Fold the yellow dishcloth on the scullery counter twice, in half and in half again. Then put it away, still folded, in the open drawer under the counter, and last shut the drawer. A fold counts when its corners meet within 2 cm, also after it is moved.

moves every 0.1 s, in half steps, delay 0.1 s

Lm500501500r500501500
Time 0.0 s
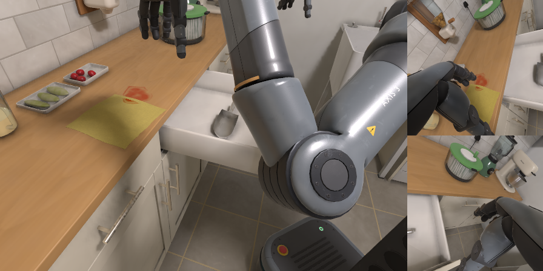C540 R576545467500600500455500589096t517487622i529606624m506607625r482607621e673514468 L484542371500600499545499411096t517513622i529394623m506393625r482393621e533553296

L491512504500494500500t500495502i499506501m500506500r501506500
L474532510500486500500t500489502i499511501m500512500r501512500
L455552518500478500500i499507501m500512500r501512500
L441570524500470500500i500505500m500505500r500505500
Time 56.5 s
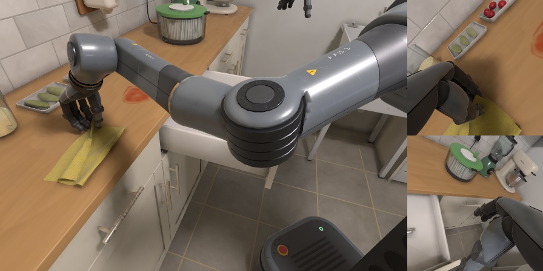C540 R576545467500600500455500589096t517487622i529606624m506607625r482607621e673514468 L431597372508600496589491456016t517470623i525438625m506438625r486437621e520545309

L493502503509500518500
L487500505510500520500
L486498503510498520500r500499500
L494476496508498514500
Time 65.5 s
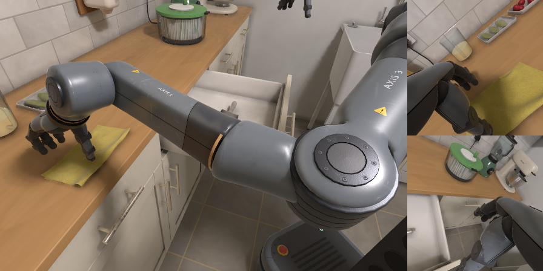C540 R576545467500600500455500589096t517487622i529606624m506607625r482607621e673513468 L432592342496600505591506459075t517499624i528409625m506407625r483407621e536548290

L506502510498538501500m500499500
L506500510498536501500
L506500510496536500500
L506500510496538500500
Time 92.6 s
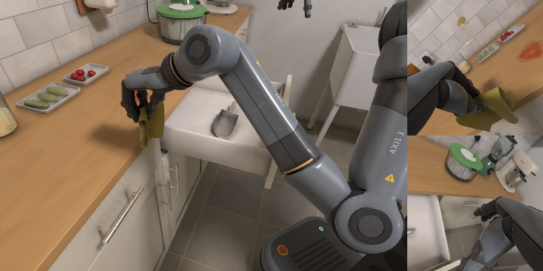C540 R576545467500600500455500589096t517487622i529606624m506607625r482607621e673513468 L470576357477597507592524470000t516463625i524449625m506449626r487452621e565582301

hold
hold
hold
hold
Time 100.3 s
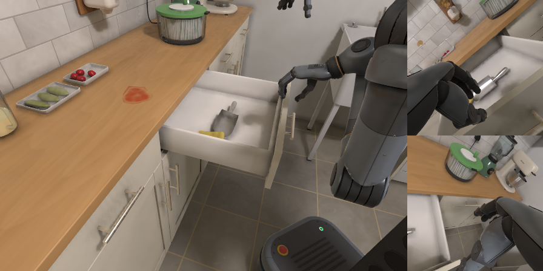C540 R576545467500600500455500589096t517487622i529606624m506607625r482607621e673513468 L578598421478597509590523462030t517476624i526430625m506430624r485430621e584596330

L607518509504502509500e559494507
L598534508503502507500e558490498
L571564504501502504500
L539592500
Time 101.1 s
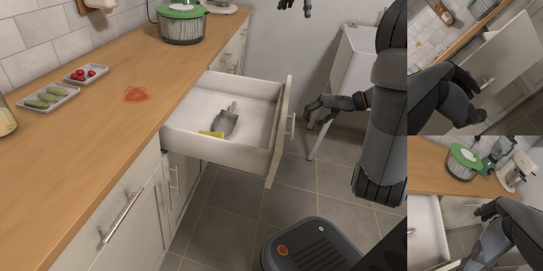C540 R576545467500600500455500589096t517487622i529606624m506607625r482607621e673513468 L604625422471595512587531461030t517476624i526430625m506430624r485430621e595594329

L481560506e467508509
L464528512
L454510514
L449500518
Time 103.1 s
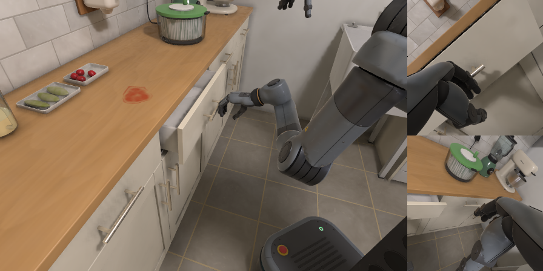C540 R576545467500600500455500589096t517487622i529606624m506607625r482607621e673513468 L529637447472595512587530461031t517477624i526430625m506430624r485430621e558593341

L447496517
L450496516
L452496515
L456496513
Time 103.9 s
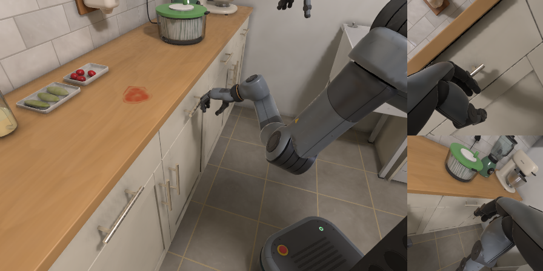C540 R576545467500600500455500589096t517487622i529606624m506607625r482607621e673513468 L514637452472595512587531461034t517477624i526430625m506422626r485430621e552591347

hold
L500500500m500504499
hold
L498500501
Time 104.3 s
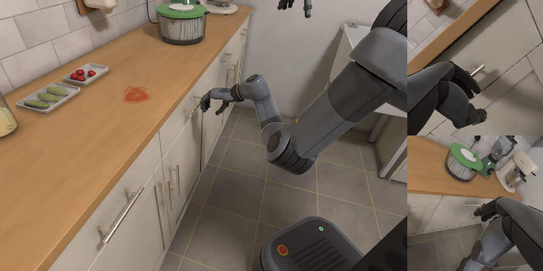C540 R576545467500600500455500589096t517487622i529606624m506607625r482607621e673513468 L514636452472595512587531461031t517477624i526430625m506430625r485430621e552591347

L494500502
L493500503
L491500504
L489498504
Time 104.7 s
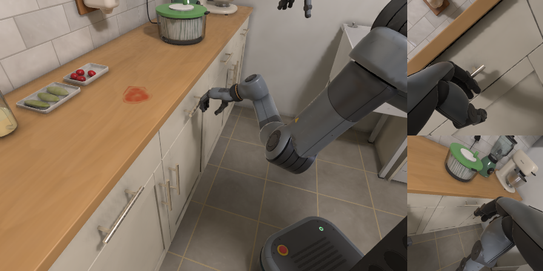C540 R576545467500600500455500589096t517487622i529606624m506607625r482607621e673513468 L513637452472595512587531461031t517477624i526430625m506430625r485430621e552590347

L489498504
L488500503
L484500504m500496501e488494503
L483502505m500494501r500498500
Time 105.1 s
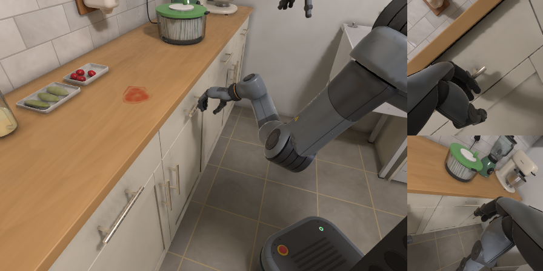C540 R577545467500600500455500589096t517487622i529606624m506607625r482607621e673513468 L511636453472595513587531461028t517477624i526430625m506435623r486432621e551590348

L500502500m500491502r500496500
Lr499494501
Lm500490502
R500500500 Lm500491502
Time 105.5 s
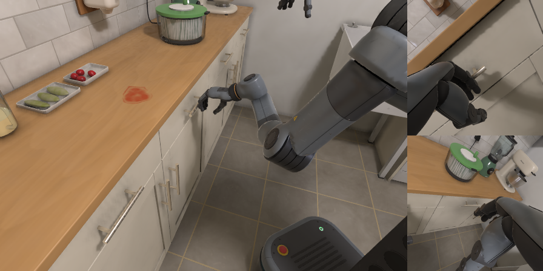C540 R576545467500600500455500589096t517487622i529606624m506607625r482607621e673513468 L511636453471595513587531461029t517477624i526430625m506433624r485430621e551590348

Lm500490502r500498500
hold
L505500496
L526496490m500490502r500499500
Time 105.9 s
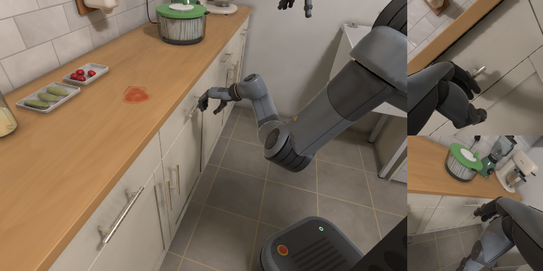C540 R576545467500600500455500589096t517487622i529606624m506607625r482607621e673513468 L512636453472595513587531461030t517477624i526430625m506431624r485429621e551590348

L549494483m500493501r500501500
L568490477m500503499
L578490473m500507499
L576490474
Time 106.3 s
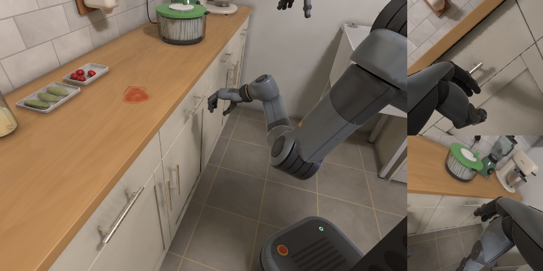C540 R576545467500600500455500589096t517487622i529606624m506607625r482607621e673513468 L523635449472595513587531461033t517477624i526430625m506425625r485429621e555592344

L566492478
R498500501 L552494484
L532496489
L513498495
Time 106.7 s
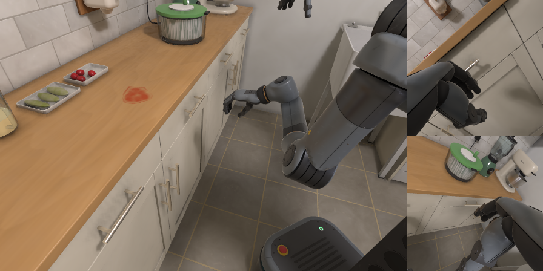C540 R576545467500600500455500589096t517487622i529606624m506607625r482607621e673513468 L537633444472595513587531461031t517477624i526430625m506429625r485430621e561594339

hold
hold
L500500500
hold
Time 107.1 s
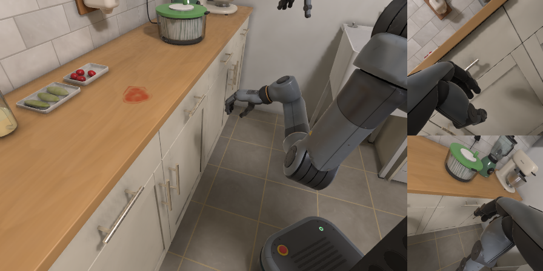C540 R576545467500600500455500589096t517487622i529606624m506607625r482607621e673513468 L537633444472595512587531461031t517477624i526430625m506429625r485430621e561594339

hold
hold
hold
hold
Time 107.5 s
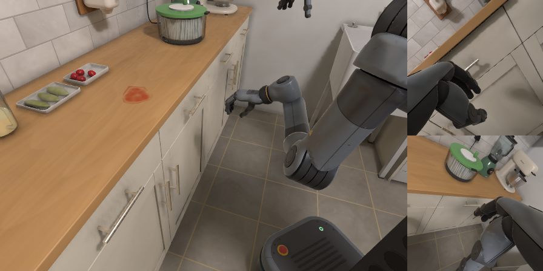C540 R576545467500600500455500589096t517487622i529606624m506607625r482607621e673513468 L537633444472595512587531461031t517477624i526430625m506429625r485430621e562594339

done
